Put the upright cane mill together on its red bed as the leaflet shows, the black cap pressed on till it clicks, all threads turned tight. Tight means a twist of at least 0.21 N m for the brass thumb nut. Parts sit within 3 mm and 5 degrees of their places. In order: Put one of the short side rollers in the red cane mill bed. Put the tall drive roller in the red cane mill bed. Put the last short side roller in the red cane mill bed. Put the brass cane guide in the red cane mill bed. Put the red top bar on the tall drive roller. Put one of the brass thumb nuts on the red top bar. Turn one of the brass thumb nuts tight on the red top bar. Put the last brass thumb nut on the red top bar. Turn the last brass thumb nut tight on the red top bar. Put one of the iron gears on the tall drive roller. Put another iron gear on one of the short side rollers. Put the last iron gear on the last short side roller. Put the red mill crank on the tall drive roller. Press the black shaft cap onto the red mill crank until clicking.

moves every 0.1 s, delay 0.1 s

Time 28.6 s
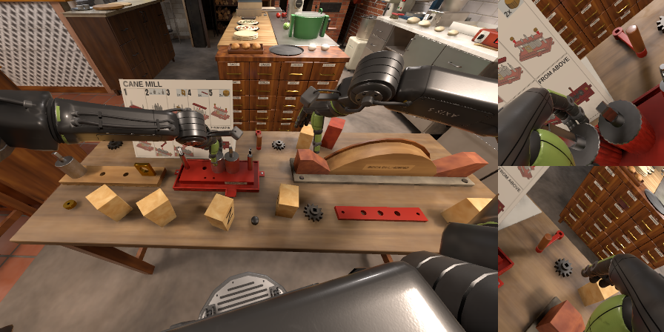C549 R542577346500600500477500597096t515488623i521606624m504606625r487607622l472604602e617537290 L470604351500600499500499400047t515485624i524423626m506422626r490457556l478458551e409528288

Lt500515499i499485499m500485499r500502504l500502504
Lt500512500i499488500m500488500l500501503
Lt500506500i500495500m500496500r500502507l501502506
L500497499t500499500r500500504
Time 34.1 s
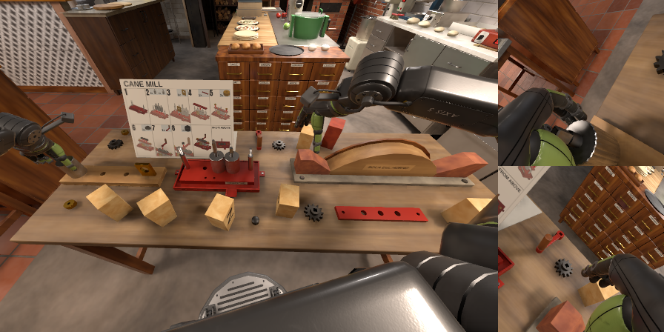C549 R542577346500600500477500597096t515488623i521606624m504606625r487607622l472604602e618537290 L339609346500600500586500448059t515490624i524416625m506416625r490460566l479461559e377543261

Lt500496500i500505500m500505500
Lt500496500i500505500m500505500
Lt500496500i500505500m500505500
Lt500496500i500505500m500502500
Lt499500500i500501500
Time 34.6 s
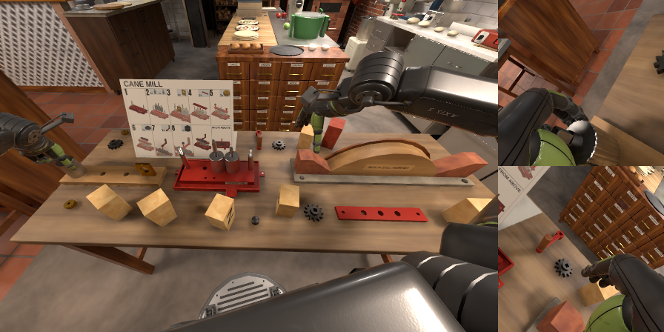C549 R542577346500600500477500597096t515488623i521606624m504606625r487607622l472604602e618537290 L339609346500600500586500448048t516485624i524422626m506422626r490460566l479461559e378543261

Lt501484498i499508499m500508498r500500499l500500499
Lt502467492i498516497m500517495r500500497l500500497
Lt504456484i498523494m499522492
Lm499522492r500500497l501500497
Lt504456483i497525493m499524491r500500497l501499498
Ll501499498
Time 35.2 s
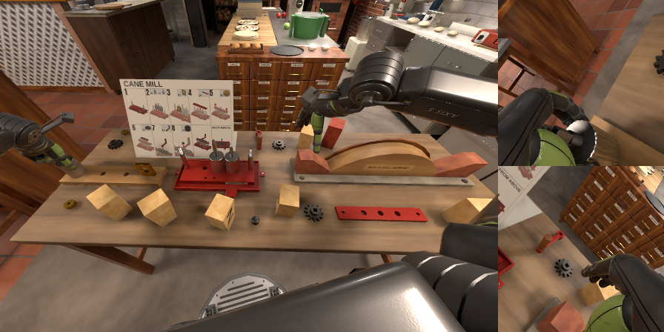C549 R542577346500600500477500597096t515488623i521606624m504606625r487607622l472604602e618537290 L339609346500600500586500449043t516482624i524424625m505423625r490460563l479461556e377543261

Lr500500497l500500498
hold
L500497499r500499497l500500498
L500491499
L500482499
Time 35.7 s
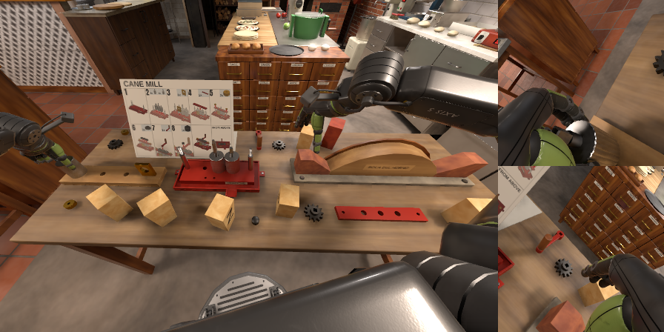C549 R542577346500600500477500597096t515488623i521606624m504606625r487607622l472604602e618537290 L339609346500600500586500448043t515482624i524424625m505423625r490460559l479460553e378543261

L501469499m501524492r500499499l500499499
L502457500
L503446499e503479499
L505444499t503456483r499499499l500499499e504478499
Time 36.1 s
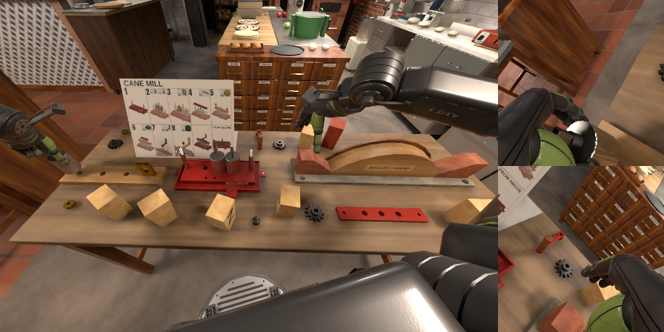C549 R542577346500600500477500597096t515488623i521606624m504606625r487607622l472604602e619537289 L339600346500600500586500448043t516482625i524424625m506423626r490459557l479459552e378539258

L512448499501502500500e502482497
L522457498500505500500e501484493
L534469497500510500500e498487488
L543480496500514500500e496490485
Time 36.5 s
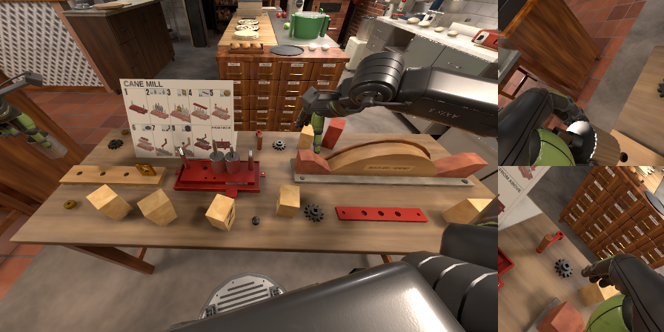C549 R542577346500600500477500597096t515488623i521606624m504606625r487607622l472604602e618537289 L344581346500600500584500445043t515482625i524424625m506423626r490458556l478458551e378531256

L548489495500516500500e496493486
L550492495500516500500e497495488
L550494495500516500500e498497492
L550494495500515500500e499496494
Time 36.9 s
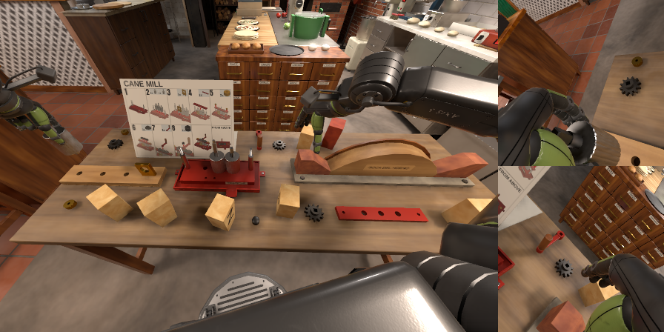C549 R542577346500600500477500597096t515488623i521606624m504606625r487607622l472604602e618537289 L363577344500600500569500428043t514482625i524424625m507423626r490458556l478458551e376528249

L549495495500515499500e500496497
L549495495500515499500t506456483m499524491r500499499e501496499
L549495495500515500500e502497502
L549494495500516500500e503497505
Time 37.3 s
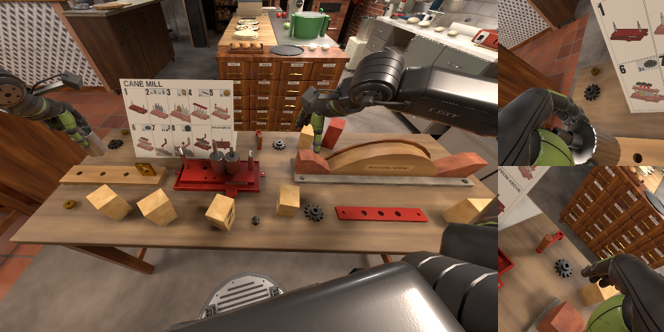C549 R542577346500600500477500597096t515488623i521606624m504606625r487607622l472604602e618537289 L384577342500600500551500414043t515482625i524424625m506423626r490458556l478458551e375527247

L549494495500516499500e504495506
L550495495500515499500e505495508
L549495495500515500500e506495510
L548495495500515500500e507494511
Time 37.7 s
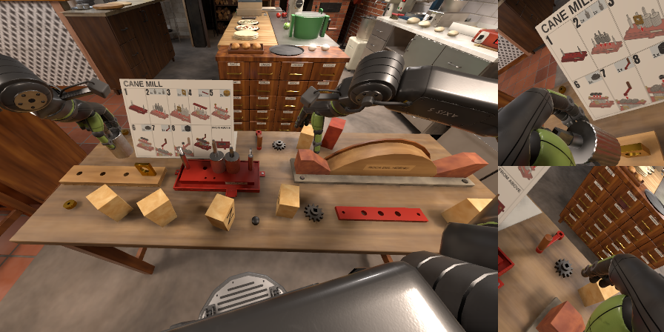C549 R542577346500600500477500597096t515488623i521606624m504606625r487607622l472604602e618537289 L405577340500600500530500404043t516482625i524424625m506424626r490457556l478458551e376525249

L548495495500515499500e508493512
L549495495500515499500e510494515
L549495496501515500500e512494517
L548495499501515500500e514493519
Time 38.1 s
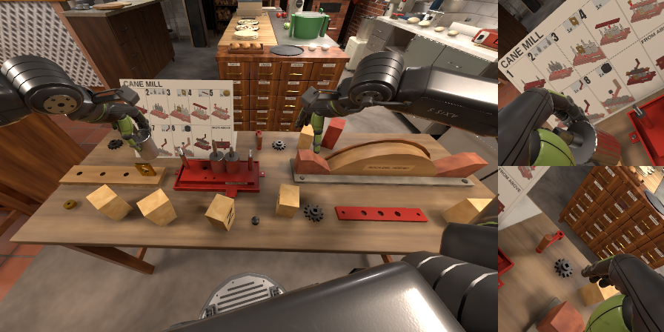C549 R542577346500600500477500597096t515488623i521606624m504606625r487607622l472604602e618537289 L426577339500600500507500400043t516482625i524424625m506424626r490457556l478458551e380523254

L546495506500516499500e518494524
L544496513500516499500e520498528
L539505517500514500500e521502529
L531516517501512500500e518509527
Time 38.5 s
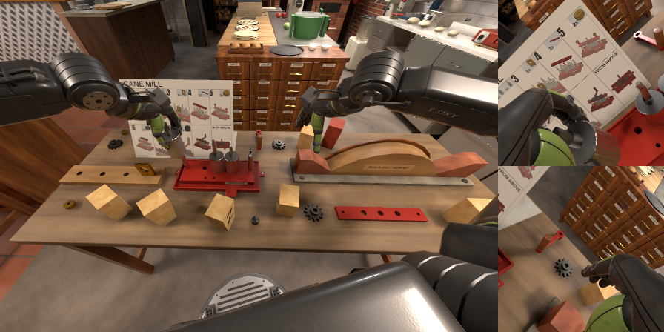C549 R542577346500600500477500597096t515488623i521606624m504606625r487607622l472604602e618537289 L446577342500600500483500401043t516482625i524424625m506424626r490457556l478458551e387521265

L518529510501507500500e511515520
L506537503t503456482e504517513
L499538498e500517508
L498529497e500515506
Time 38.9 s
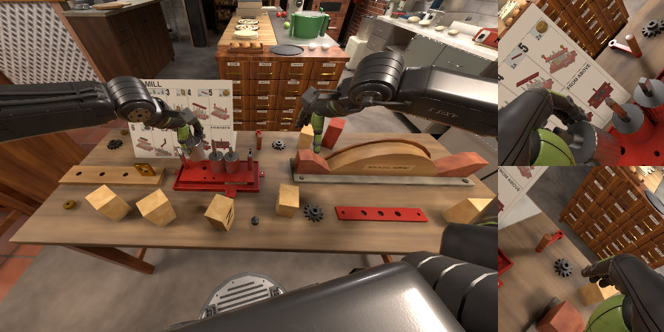C549 R542578346500600500477500597096t515488623i521606624m504606625r487607622l472604602e617537289 L455590347499600500472500404043t516482625i524424625m506424626r490457556l478458551e392527274

L499514498e501508504
Le501502502
hold
L499495498
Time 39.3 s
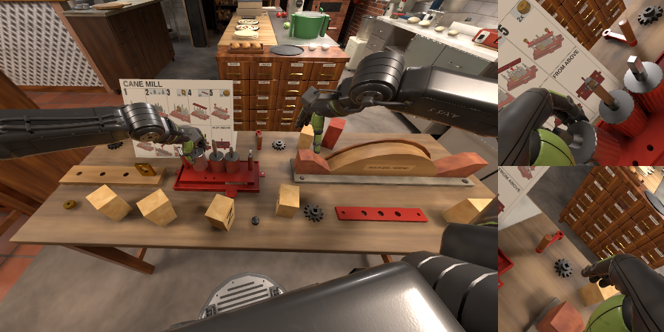C549 R542577346500600500477500597096t515488623i521606624m504606625r487607622l472604602e618537289 L455599347500600500472500404043t516482624i524424625m506424626r490457556l478458551e392531275

hold
hold
L499495498
L498495498
hold
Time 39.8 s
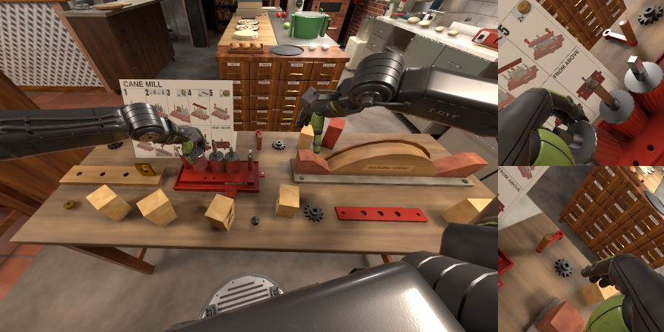C549 R542578346500600500477500597096t515488623i521606624m504606625r487607622l472604602e618537289 L455599347500600500472500404043t516482624i524424625m506424626r490457556l478458551e392531275

L499495498
hold
hold
L502496502500501500500
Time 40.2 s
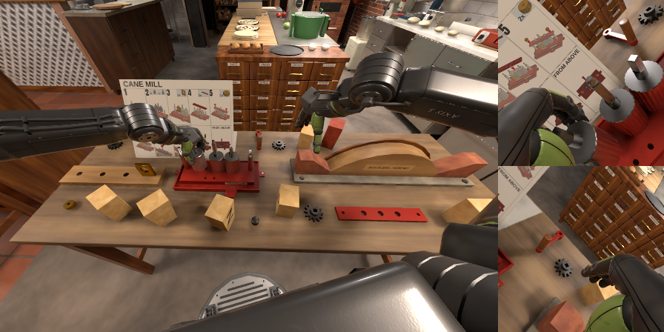C549 R542578346500600500477500597096t515488623i521606624m504606625r487607622l472604602e618537289 L455599347500600500472500404043t516482624i524424625m506424626r490457556l478458551e391531275

L505498505
L507498506
L506498506499501500500
L503498503
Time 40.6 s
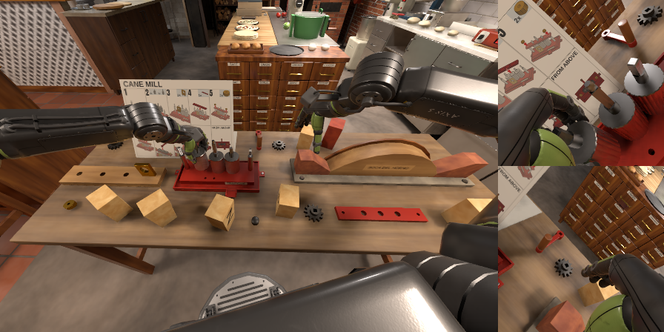C549 R542578346500600500477500597096t515488623i521606624m504606625r487607622l472604602e618537289 L456600349499600500471500404043t516482624i524424625m506424626r490457556l478458551e393532277

L501500500
L500500498
L499500498
L499500498
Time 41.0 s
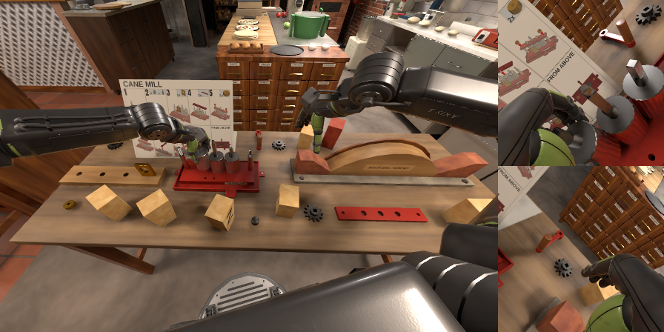C549 R542578346500600500477500597096t515488623i521606624m504606625r487607622l472604602e618537289 L457602350499600499471499404043t516482624i524424625m506424626r490457556l478458551e395533279

L499500499e501501501
Le502499501
L500496498
hold
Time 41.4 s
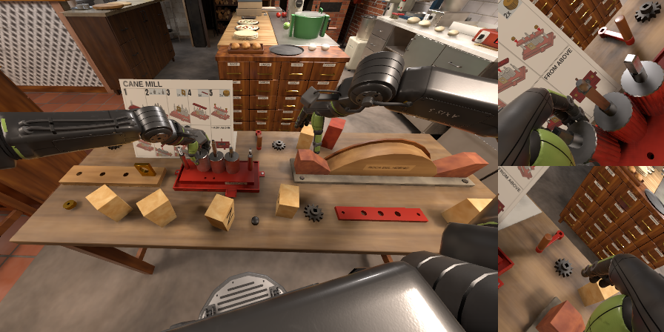C549 R542577346500600500477500597096t515488623i521606624m504606625r487607622l472604602e618537289 L457604350499600499471499404043t516482624i524424625m506424626r490457556l478458551e395534279

hold
L500498498
L500501498
L500503498
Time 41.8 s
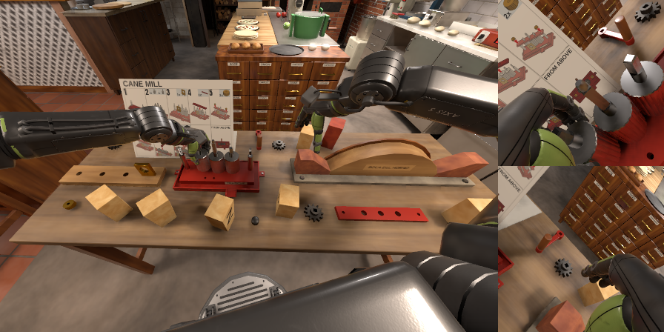C549 R542577346500600500477500597096t515488623i521606624m504606625r487607622l472604602e618537289 L457604350499600499471499404043t516482624i524424625m506424626r490457556l478458551e395534279

L500502499
L500499499501500500500
L500497498
hold
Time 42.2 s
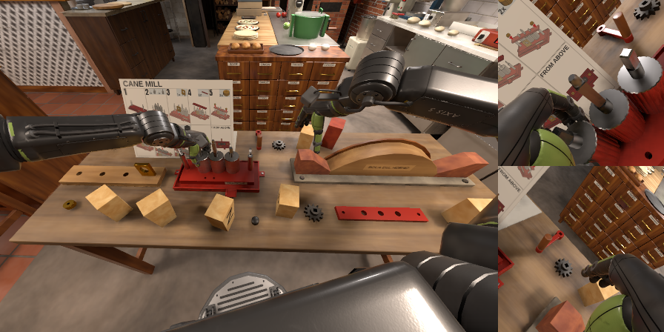C549 R542577346500600500477500597096t515488623i521606624m504606625r487607622l472604602e618537289 L457606350499600500471500404043t515482624i524424625m506424626r490457556l478458551e395535279

hold
L499501498t501476495i499512498m500512497
Lt501500500i500500501m500501500
Lt500502500i500498500m500498500
Lt500504500i500496500m500496500
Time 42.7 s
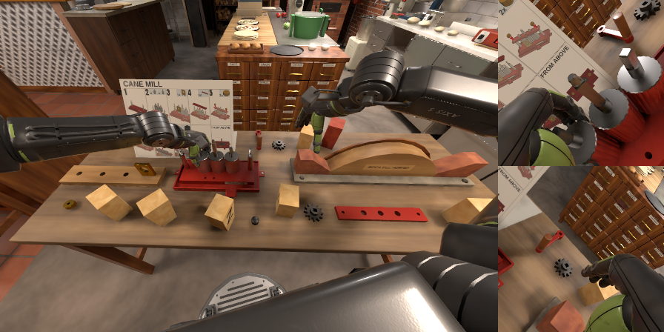C549 R542577346500600500477500597096t515488623i521606624m504606625r487607622l472604602e618537289 L457606350500600500471500404045t515483625i524423626m506423626r490457556l478458551e394535280

Lt500511499i500490499m500491499r500501502l500501501
Lt500512499i500487499m500487499r500502506l501503503
Lt500507500i500494500m500494500r500501504l500501504
Lt500501500i499500500m501500500r500503504l500501503
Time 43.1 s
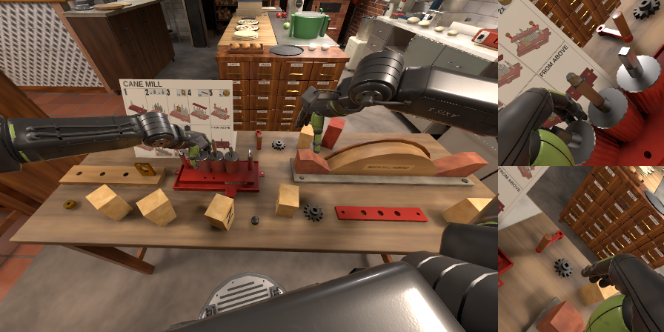C549 R542577346500600500477500597096t515488623i521606624m504606625r487607622l472604602e617537289 L457607350499600500471500404065t515493624i524413625m506413625r490458558l478460552e394535280

L500493499t500498500r500501505l500499504
L500482499t500498500i500502500m500502500l501501504e502487498
L499470499r500499503l501501504
L499460499r500500502
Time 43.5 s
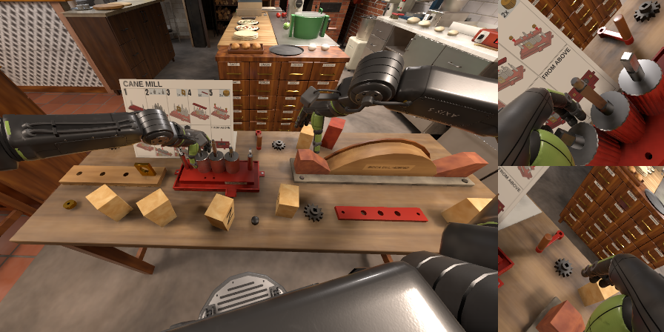C549 R542577346500600500477500597096t515488623i521606624m504606625r487607622l472604602e617537289 L457604350499600500471500404066t515494624i523413625m507413625r490460564l478460557e395533279

L499456499t500499500r500500501
L499455500
L499461499
L499469499e503485495
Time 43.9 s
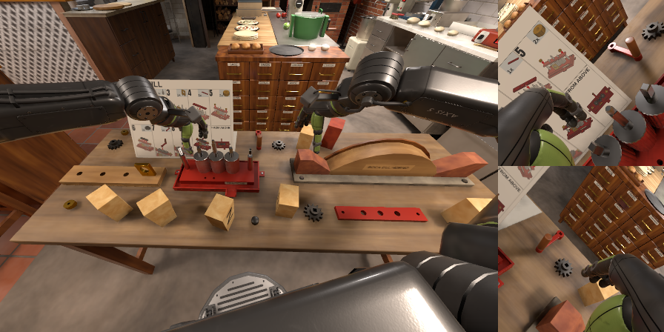C549 R542577346500600500477500597096t515488623i521606624m504606625r487607622l472604602e617537290 L457586350499600500471500404064t515493624i524414625m506414625r490460566l479461559e394526276

L499481499e503490497
L500492499
hold
hold
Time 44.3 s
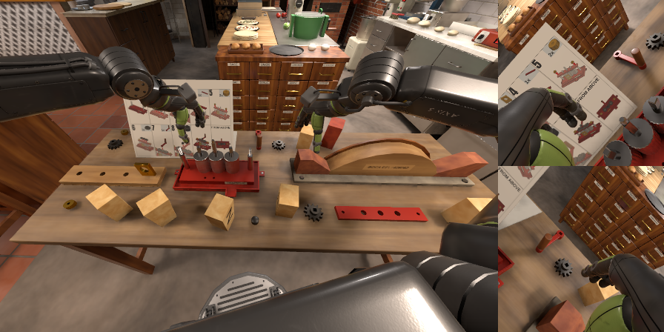C549 R542577346500600500477500597096t515488623i521606624m504606625r487607622l472604602e617537290 L457577350499600500471499404064t515493624i524414625m506414625r490460566l479461559e395521275

hold
B496499496
B485496484
B470493468
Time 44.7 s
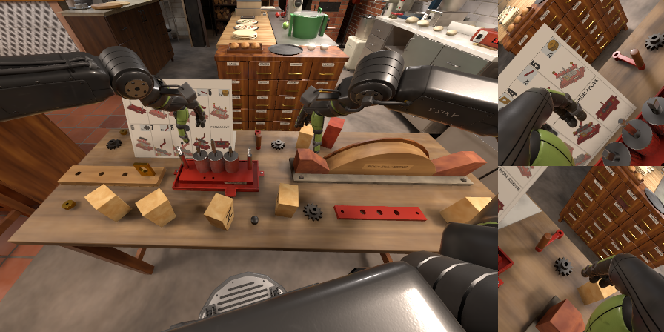C549 R542577346500600500477500597096t515488623i521606624m504606625r487607622l472604602e617537290 L457578350500600499471499404064t515493624i524414625m506414625r490460566l479461559e395521274

B457490455
B449488447
L502497496 B447488446
B452490450
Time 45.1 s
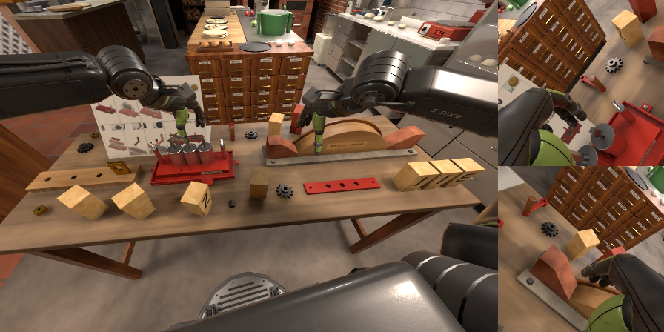C549 R542577345500600500477500597096t515488623i521606624m504606625r487607622l472604602e615537294 L457576349499600500470500404064t515493624i524414625m506414625r490460566l479461559e392521274

B462492460
B476495475
hold
hold
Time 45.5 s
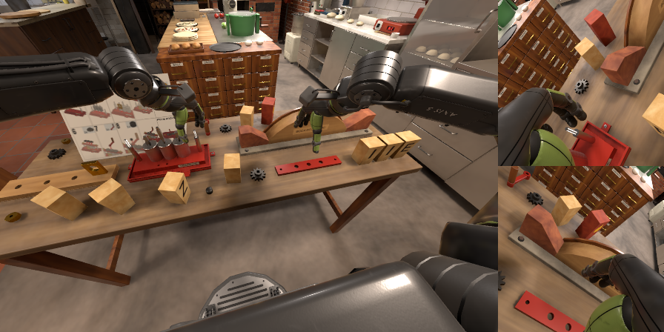C549 R541577347500600501477499597096t515488623i521606624m504606625r487607622l472604602e615537293 L456577351499600500471500404064t515493624i524414625m506414625r490460566l479461559e393522276

hold
hold
hold
hold
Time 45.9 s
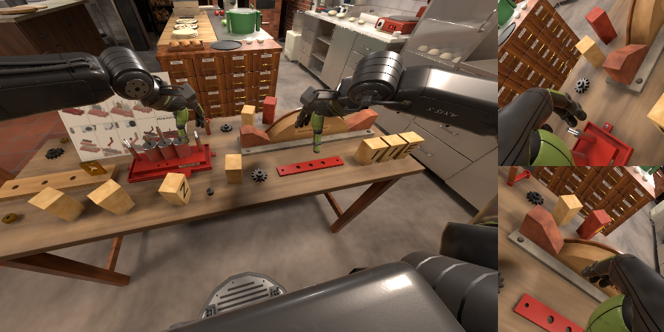C549 R542578346500600500477500597096t515488623i521606624m504606625r487607622l472604602e618537289 L457578350499600499471499404064t515493624i524414625m506414625r490460566l479461559e396521274

hold
hold
hold
hold
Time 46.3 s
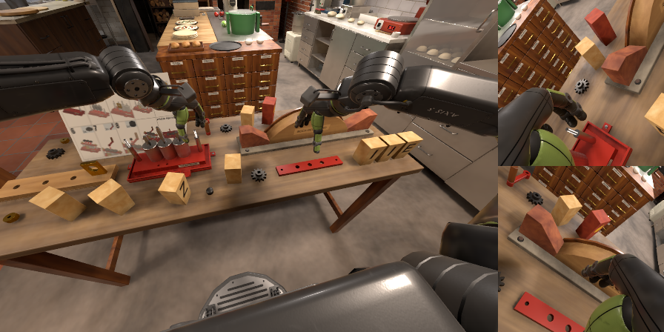C549 R542577346500600500477500597096t515488623i521606624m504606625r487607622l472604602e617537290 L457577350499600500471500404064t515493624i524414625m506414625r490460566l479461559e395521275

hold
Lt500503501i498496501m500508498
Lt500509501i496489501m499523487
Lt500515500i494484499m499539466
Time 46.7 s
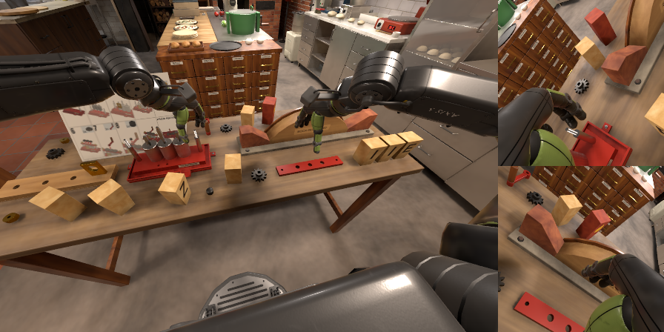C549 R542577346500600500477500597096t515488623i521606624m504606625r487607622l472604602e617537290 L457577350499600500471500404065t515495625i523411626m506419624r490460566l479461559e395521275

Lt500515498i493486497m500531459
Lt500510498m501516465
hold
Lm501501493
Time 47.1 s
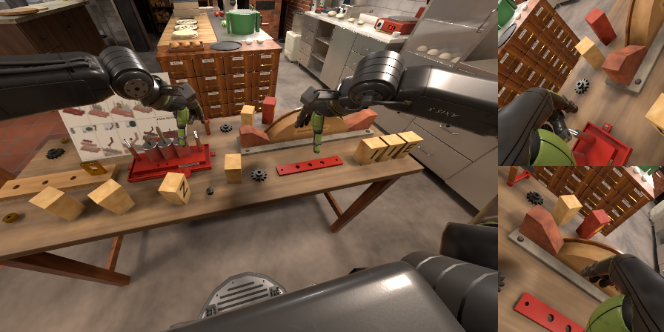C549 R542577346500600500477500597096t515488623i521606624m504606625r487607622l472604602e617537290 L457577350499600500471500404071t515511623i515394624m506456578r490460566l479461559e395521275

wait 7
Rr500499500
Ri501500500m501500500r500482501l500495503
Ri502500500r501452490l503467506
Ri502500500m502500500r502438461l507440489
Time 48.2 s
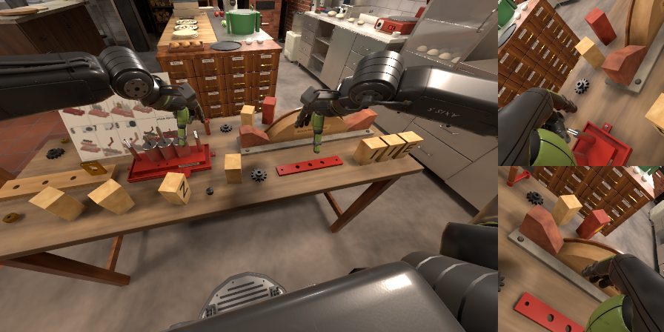C549 R542577346500600500477500597096t515488623i521606624m504606625r487602622l472603603e617537290 L457577350499600500471500404072t515512623i515394623m507456575r490460566l479461559e395521275

Rr502457450l507444460
Rl502472455
Rr501498481
Rl501500492
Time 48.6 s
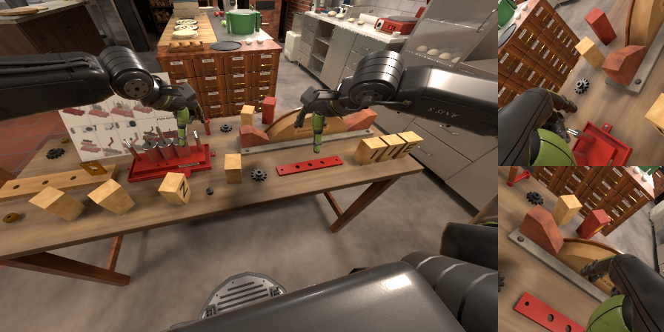C549 R542577346500600500477500597096t515488623i523606624m506606625r490540575l478538571e617537290 L457577350499600500471500404072t515512623i515394623m507456575r490460566l479461559e395521275

Rr500500495l501500496
Rr500500498l501500498
Rl500501497
Rl500500499
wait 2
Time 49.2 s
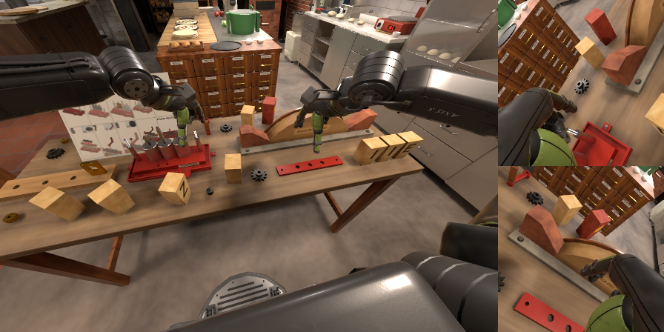C549 R542577346500600500477500597096t515488623i523606624m506606625r490540566l479539560e617537290 L457577350499600500471500404072t515512623i515394623m507456575r490460566l479461559e395521275

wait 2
R506505504t500510501i500486501m500489500 L486501498500498500500t500490501i500517502
R514511510t500512501i500485501m500488500 L472503497500496500500t500489501i500518502
R521517515t500514501i501487500m500488500 L459506496500494500500t500486501i500515501
R526521519t500512500i501491500m500488500 L452507496500493500500t500488500i500511500e478508479
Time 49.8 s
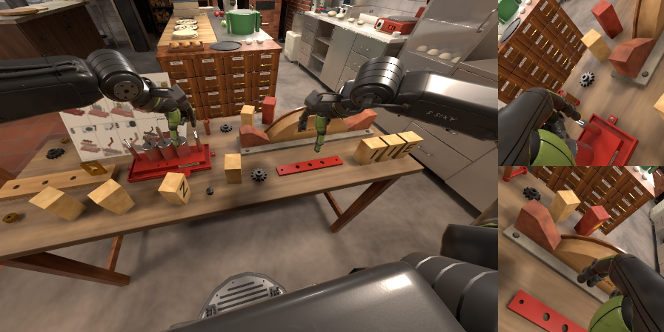C549 R546581350500600500477500597081t515498624i523592625m506596625r490540566l479539560e618539288 L450578350499600500474500403054t515502624i515410625m507456575r490460566l479461559e392522272

R528525520t500505500i500495500m500490500 L448508496500492500500t500487500i500512500e479508478
R527528519t500505500i500496500m500495500 L447507496500492500500t500487500i500511500e480509478
R521533515t500504500 L447507496500492500500t500488500i500512500e481510478
R515539510t500514499i500493500m500495499r500501498l500500498 L447508496500492500500t500490500i500507500e483510478
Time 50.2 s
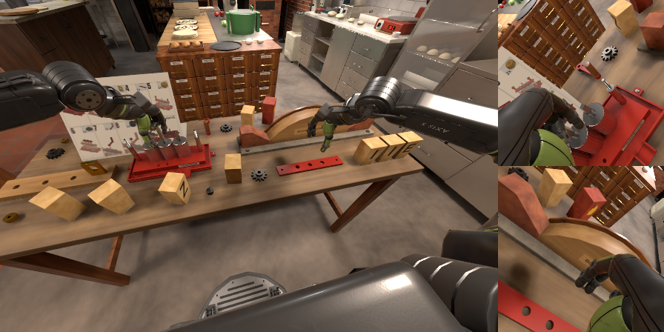C549 R558593359500600500477500597064t515507624i524585625m506586625r490540566l479539560e622544284 L427582349500600500486500401032t515487624i515424626m507456575r490460566l479461559e383526263

R508541505t500504500i500497500m500497500r500501500l500500499 L447508496500492501500t500491500i500506500e485511479
R502540501t500498500i500501500m500499500 L447508496500492501500t500502500e488511483
R500533499m500502500r500500501l500500501 L447507496500492500500t501491498i502514497m500500498r500500499l500500499e489510483
R500526499 L447508496500492500500t500496500i500502500m499500500r500499500l500499500e491509485
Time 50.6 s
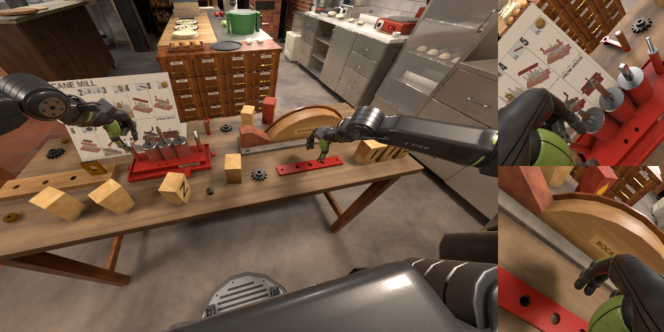C549 R561611361500600500476500597056t515512624i524582625m506583625r490541566l478539559e622548285 L405586347500600500498500400021t515480624i515431626m507456575r490460566l479461559e376531254

R500513499i500501500 L447507496501492500500e492509486
R500503499 L448507496501492500500t500495499i500503499m500501500e494508490
L448507495500492501500t500499500i499498500m501500500
L448508495500492501500r500501500l500501500
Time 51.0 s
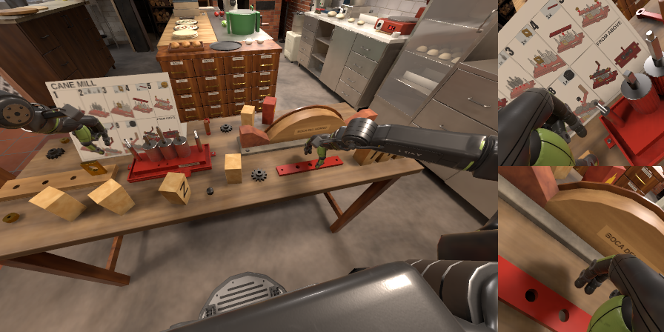C549 R561616361500600500477500597060t515509624i524584625m506584625r490541566l478539560e621549286 L382589346500600500510500401010t515472624i516437624m506457574r490459566l479460559e373535247

L449507496500492500500
L452508497500492500500m499500500
R500499499 L467515497500495501500
L483519498501497501500
